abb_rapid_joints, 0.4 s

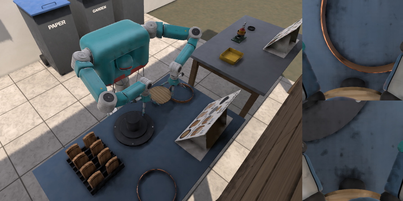R joints 76 24 -86 108 73 -80 -31, 331 -30 34, 0 -1 -100, -65 76 -1, 126, tips 0 -103 101, 102 0 102, 0 102 102, -102 0 102. L joints 71 61 -90 123 -107 70 121, 352 229 36, 0 0 -100, 76 65 0, 126, tips 0 104 100, 104 0 100, 0 -104 100, -104 0 100. Torso joints 432. Base. Camera 972 -570 1067, -48 44 -76, 67 74 1
T_ROB_R: MoveAbsJ [75.8,24.5,-85.7,107.5,72.9,-80.4,-30.9], vmax, fine, tool0;
T_ROB_R: g_MoveTo 126.1;
T_ROB_R: Set_thumb [0.0,-103.2,101.0];
T_ROB_R: Set_index [102.1,0.0,102.4];
T_ROB_R: Set_middle [0.0,102.1,102.4];
T_ROB_R: Set_ring [-102.1,0.0,102.4];
T_ROB_L: MoveAbsJ [71.5,60.8,-90.1,123.4,-107.1,69.6,120.6], vmax, fine, tool0;
T_ROB_L: g_MoveTo 126.1;
T_ROB_L: Set_thumb [0.0,103.9,100.5];
T_ROB_L: Set_index [103.9,0.0,100.4];
T_ROB_L: Set_middle [0.0,-103.9,100.4];
T_ROB_L: Set_ring [-103.9,0.0,100.4];
Set_torso [432.2];
Set_base [0.0,0.0,0.0];

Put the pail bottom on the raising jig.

T_ROB_R: MoveAbsJ [75.8,22.5,-86.0,105.7,72.3,-80.4,-30.7], vmax, fine, tool0;
T_ROB_R: Set_thumb [0.0,-104.7,98.8];
T_ROB_R: Set_index [105.0,0.0,98.3];
T_ROB_R: Set_middle [0.0,106.8,96.8];
T_ROB_R: Set_ring [-106.7,0.0,96.8];
T_ROB_L: MoveAbsJ [71.2,58.9,-90.1,123.0,-108.3,70.0,122.4], vmax, fine, tool0;
T_ROB_L: Set_thumb [0.0,104.5,99.0];
T_ROB_L: Set_index [105.2,0.0,99.1];
T_ROB_L: Set_middle [0.0,-106.0,97.3];
T_ROB_L: Set_ring [-105.9,0.0,97.5];
Set_base [-0.1,0.0,0.0];
